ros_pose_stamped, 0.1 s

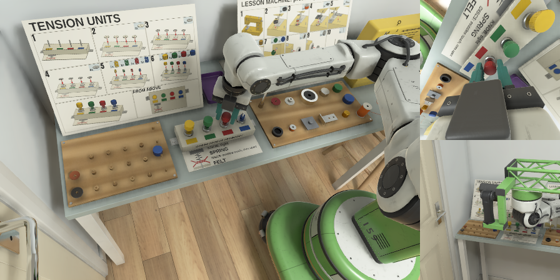R 452 -401 64, 0 0 -100, 82 -57 0, 32. Base. Camera 722 42 704, -26 -49 -83, -95 30 12
pose: {position: {x: 0.4519, y: -0.4010, z: 0.0635}, orientation: {x: -0.886, y: -0.463, z: -0.001, w: 0.001}}
gripper: {position: 0.0322}
base: {forward: 0.0000, left: 0.0000, turn_left: 0.000}

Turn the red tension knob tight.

pose: {position: {x: 0.4520, y: -0.4011, z: 0.0642}, orientation: {x: -0.736, y: -0.677, z: -0.001, w: 0.001}}
base: {forward: -0.0002, left: -0.0001, turn_left: 0.000}
